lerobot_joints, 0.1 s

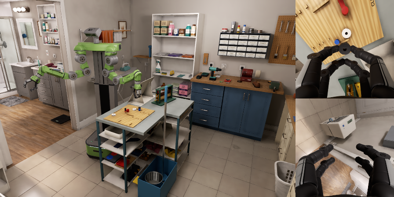R joints 38 -16 85 49 25 -86 25, 547 -555 265, 56 -43 -71, 56 -43 71, 53, tips 19 -34 146, 18 35 146, -18 35 146, -18 -34 146. L joints 69 -25 79 64 105 165 81, 217 544 161, 1 -1 -100, -71 -71 0, 21, tips 19 18 146, 18 -19 146, -18 -5 145, -18 5 145. Torso joints 754. Base. Camera 2126 1155 896, -91 -24 -35, -25 97 1
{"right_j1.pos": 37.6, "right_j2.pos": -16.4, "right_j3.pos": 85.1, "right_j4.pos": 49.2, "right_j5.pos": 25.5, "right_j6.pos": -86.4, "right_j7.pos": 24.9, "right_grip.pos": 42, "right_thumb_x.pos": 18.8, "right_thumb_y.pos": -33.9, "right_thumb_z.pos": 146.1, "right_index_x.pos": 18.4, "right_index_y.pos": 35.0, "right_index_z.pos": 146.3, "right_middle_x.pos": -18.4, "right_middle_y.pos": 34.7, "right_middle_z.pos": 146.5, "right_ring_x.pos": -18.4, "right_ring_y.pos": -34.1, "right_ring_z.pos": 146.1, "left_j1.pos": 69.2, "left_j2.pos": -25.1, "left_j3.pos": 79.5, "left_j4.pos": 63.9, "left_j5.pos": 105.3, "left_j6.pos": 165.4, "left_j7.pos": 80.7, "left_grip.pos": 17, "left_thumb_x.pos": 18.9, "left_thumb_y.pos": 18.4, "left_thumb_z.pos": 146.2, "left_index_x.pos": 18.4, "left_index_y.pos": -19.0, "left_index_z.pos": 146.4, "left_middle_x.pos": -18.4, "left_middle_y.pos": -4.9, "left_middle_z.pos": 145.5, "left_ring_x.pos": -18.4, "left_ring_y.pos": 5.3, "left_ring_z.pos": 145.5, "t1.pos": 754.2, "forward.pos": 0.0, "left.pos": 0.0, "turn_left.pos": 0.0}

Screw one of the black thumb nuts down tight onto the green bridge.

{"right_j1.pos": 37.6, "right_j2.pos": -16.4, "right_j3.pos": 85.1, "right_j4.pos": 49.2, "right_j5.pos": 25.4, "right_j6.pos": -86.4, "right_j7.pos": 24.9, "right_grip.pos": 42, "right_thumb_x.pos": 18.8, "right_thumb_y.pos": -34.1, "right_thumb_z.pos": 146.2, "right_index_x.pos": 18.4, "right_index_y.pos": 34.9, "right_index_z.pos": 146.3, "right_middle_x.pos": -18.4, "right_middle_y.pos": 34.6, "right_middle_z.pos": 146.5, "right_ring_x.pos": -18.4, "right_ring_y.pos": -34.4, "right_ring_z.pos": 146.1, "left_j1.pos": 78.1, "left_j2.pos": -19.2, "left_j3.pos": 81.6, "left_j4.pos": 56.0, "left_j5.pos": 104.7, "left_j6.pos": 165.2, "left_j7.pos": 81.5, "left_grip.pos": 5, "left_thumb_x.pos": 18.8, "left_thumb_y.pos": 1.9, "left_thumb_z.pos": 139.5, "left_index_x.pos": 18.4, "left_index_y.pos": 3.1, "left_index_z.pos": 136.7, "left_middle_x.pos": -18.4, "left_middle_y.pos": 15.8, "left_middle_z.pos": 133.7, "left_ring_x.pos": -18.4, "left_ring_y.pos": -15.4, "left_ring_z.pos": 133.7, "t1.pos": 754.2, "forward.pos": 0.1, "left.pos": 0.0, "turn_left.pos": 0.0}
